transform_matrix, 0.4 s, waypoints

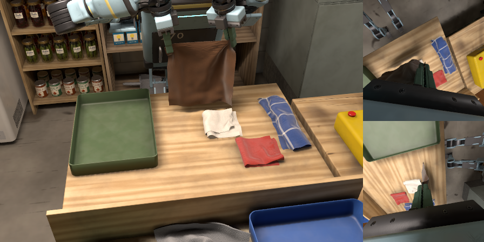R 435 -95 260, 1 16 -99, -100 0 -1, 2. L 430 109 261, -5 26 -97, 66 73 16, 2. Base. Camera 1527 -199 832, -78 10 -62, 14 99 -1
right matrix: 0.003 -1.000 0.005 0.435 -0.988 -0.002 0.157 -0.095 -0.157 -0.006 -0.988 0.260; gripper: 0.002
left matrix: -0.749 0.661 -0.049 0.430 0.630 0.733 0.257 0.109 0.206 0.161 -0.965 0.261; gripper: 0.002
base: 0.000 0.000 0.000

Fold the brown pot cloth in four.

right matrix: 0.002 -1.000 0.005 0.435 -0.988 -0.002 0.156 -0.096 -0.156 -0.006 -0.988 0.260; gripper: 0.003
left matrix: -0.901 0.428 -0.075 0.430 0.403 0.887 0.226 0.106 0.163 0.174 -0.971 0.261; gripper: 0.000
